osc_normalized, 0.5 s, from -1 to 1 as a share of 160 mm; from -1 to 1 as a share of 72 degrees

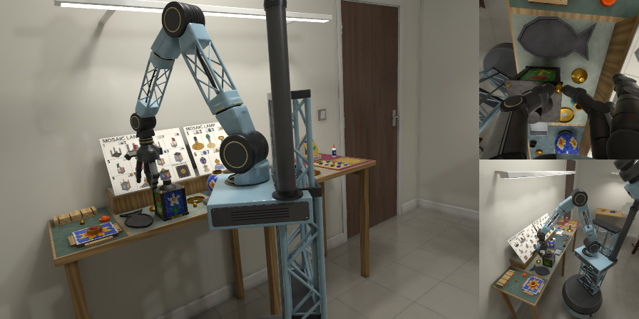R 495 -271 153, 1 -2 -100, 59 -80 2, 13, tips 0 -21 176, 30 103 172, 0 16 178, -30 105 172. Base. Camera 20 1085 502, 5 -98 -20, -100 -4 -9

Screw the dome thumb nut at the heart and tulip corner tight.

[-0.005, -0.001, 0.004, -0.040, -0.012, -0.596, 1.00, 0.000, 0.000, 0.000, 0.000, 0.000, 0.000, 0.000, 0.000, 0.000, 0.000, 0.000, 0.000, 0.000, 0.000, 0.000]
